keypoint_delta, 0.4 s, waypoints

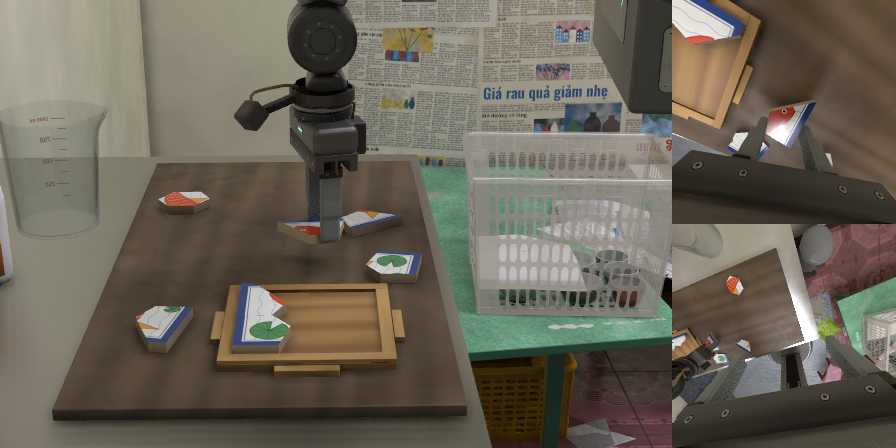R -46 173 1466, 0 100 0, 10 0 100, 110. L -17 453 1153, 0 100 0, -27 0 96, 44. Base. Camera 1426, 0 37 93, 100 1 0

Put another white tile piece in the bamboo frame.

R500500500500500501500500501 L486505401505501491493500509 B500500500
